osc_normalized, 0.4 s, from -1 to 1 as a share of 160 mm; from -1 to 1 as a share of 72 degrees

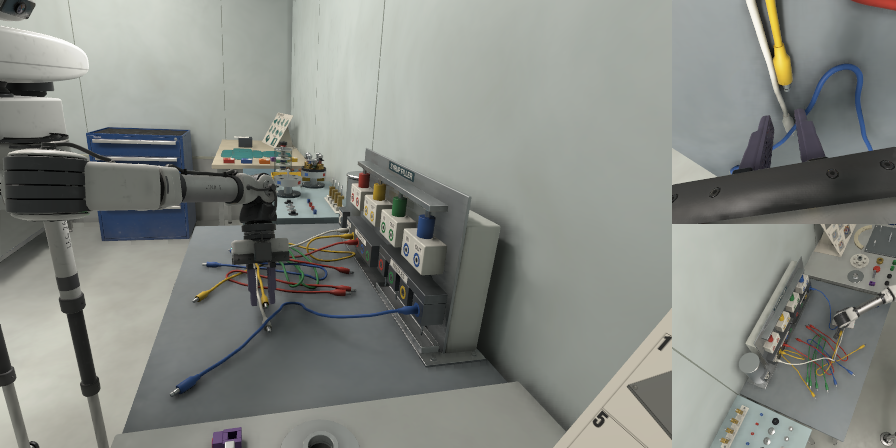R 712 -9 839, 17 -36 -92, 89 45 -2, 25. Base. Camera 926 -680 1240, -10 94 -32, 99 13 5

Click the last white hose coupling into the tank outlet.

[-0.006, 0.013, -0.104, 0.002, 0.004, 0.001, 0.54, 0.000, 0.000, 0.000]
